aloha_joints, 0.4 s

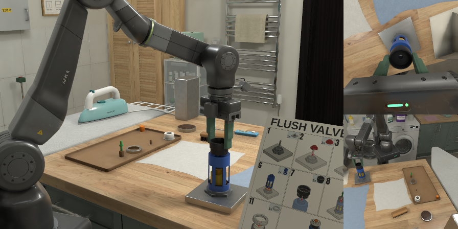R joints 42 34 77 0 68 168, 399 -399 1030, 0 0 -100, -50 -86 0, 53. Torso joints 472. Base. Camera -639 -662 1395, 90 35 -26, 36 -93 -1
[0.739, 0.602, 1.352, -0.001, 1.185, 2.932, 0.48, 0.472, 0.000, 0.000, 0.000]

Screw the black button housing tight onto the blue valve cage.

[0.738, 0.602, 1.356, -0.001, 1.182, 2.933, 0.61, 0.472, 0.000, 0.000, 0.000]
